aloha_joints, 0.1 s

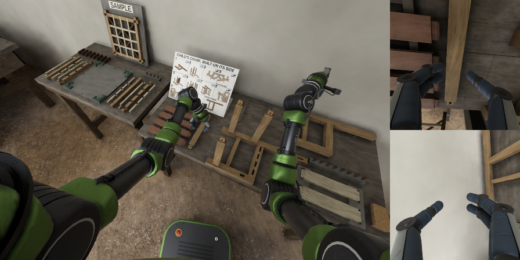R joints 10 24 97 -59 -30 -145, 750 -462 1157, 62 -65 -44, -48 12 -87, 44, tips 0 -31 145, 12 30 146, -12 29 146. L joints -9 39 52 40 -97 83, 660 58 851, 0 0 -100, -32 -95 0, 43, tips 0 31 145, 12 -30 147, -12 -30 147. Torso joints 635. Base. Head 8 55. Camera 107 9 1630, 56 8 -82, 14 -99 0
[-0.157, 0.678, 0.907, 0.695, -1.686, 1.453, 0.34, 0.000, 0.031, 0.145, 0.012, -0.030, 0.147, -0.012, -0.030, 0.147, 0.173, 0.422, 1.692, -1.038, -0.527, -2.522, 0.35, 0.000, -0.031, 0.145, 0.012, 0.030, 0.146, -0.012, 0.029, 0.146, 0.635, 0.000, 0.000, 0.000, 0.139, 0.961]

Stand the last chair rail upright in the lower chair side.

[-0.159, 0.683, 0.848, 0.692, -1.641, 1.419, 0.34, 0.000, 0.031, 0.145, 0.012, -0.030, 0.146, -0.012, -0.030, 0.147, 0.174, 0.422, 1.692, -1.038, -0.527, -2.522, 0.35, 0.000, -0.031, 0.145, 0.012, 0.030, 0.146, -0.012, 0.029, 0.146, 0.635, 0.000, 0.000, 0.000, 0.139, 0.961]
